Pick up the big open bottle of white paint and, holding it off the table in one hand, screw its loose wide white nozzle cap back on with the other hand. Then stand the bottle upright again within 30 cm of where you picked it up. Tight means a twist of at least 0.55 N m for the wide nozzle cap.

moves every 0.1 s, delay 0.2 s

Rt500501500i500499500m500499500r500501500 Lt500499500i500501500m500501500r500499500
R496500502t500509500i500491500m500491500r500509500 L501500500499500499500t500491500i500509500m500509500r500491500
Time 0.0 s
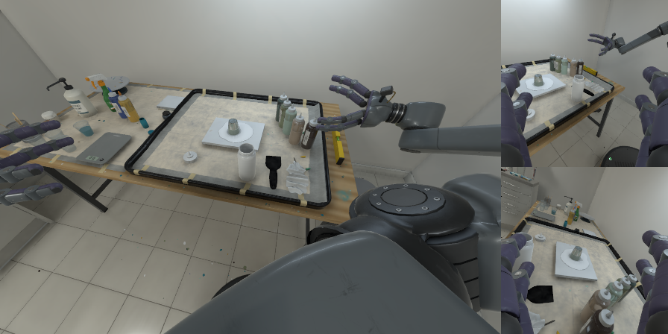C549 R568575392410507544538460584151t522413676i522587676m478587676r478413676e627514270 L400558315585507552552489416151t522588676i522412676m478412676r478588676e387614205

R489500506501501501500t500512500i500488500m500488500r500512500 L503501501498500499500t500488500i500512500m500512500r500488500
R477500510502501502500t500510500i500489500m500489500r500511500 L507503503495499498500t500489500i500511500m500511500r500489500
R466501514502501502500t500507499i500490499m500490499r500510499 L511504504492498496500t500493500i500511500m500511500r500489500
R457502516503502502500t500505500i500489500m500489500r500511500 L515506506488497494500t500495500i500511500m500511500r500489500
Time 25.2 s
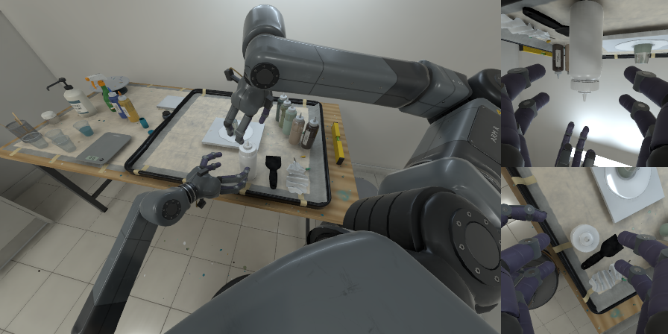C549 R498582371486595528561486578090t522445676i522554676m478554676r478445675e610543330 L483616354554534577418500558105t522562676i522438676m478438676r478563676e410629211

hold
hold
hold
hold
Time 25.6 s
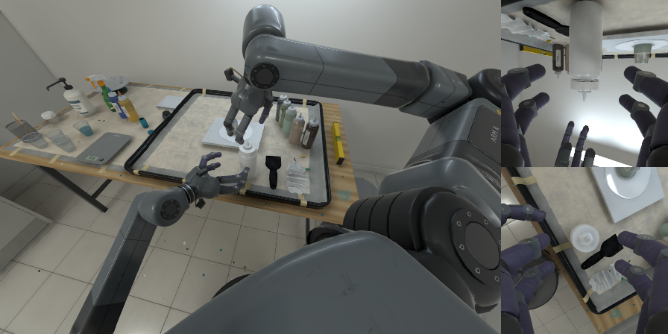C549 R498582370486595528561486578090t522445676i522554676m478554676r478445675e610543330 L482616354555534577419500558105t522562676i522438676m478438676r478563676e409629210

hold
hold
hold
hold
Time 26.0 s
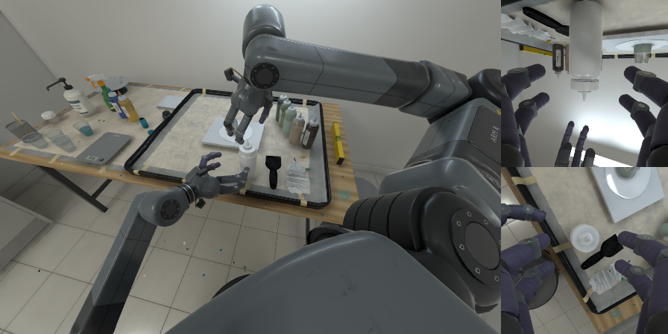C549 R498582370486595528561486578090t522445676i522554676m478554676r478445675e610543330 L482616354555534577419500558105t522562676i522438676m478438676r478563676e409629210

hold
hold
hold
hold
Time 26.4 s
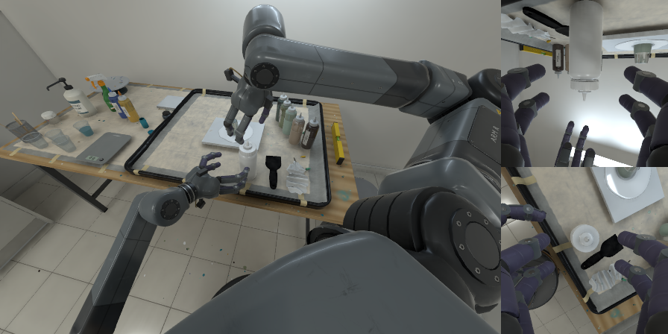C549 R498582370486595528561486578090t522445676i522554676m478554676r478445675e610543330 L482616354555534577419500558105t522562676i522438676m478438676r478563676e409629210

hold
hold
hold
hold
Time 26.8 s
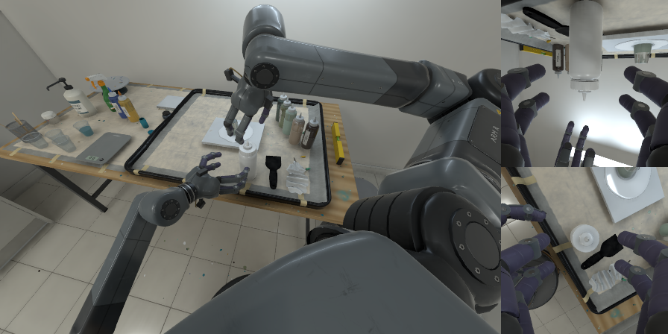C549 R498582370486595528561486578090t522445676i522554676m478554676r478445675e610543330 L482616354555534577419500558105t522562676i522438676m478438676r478563676e409629210

done
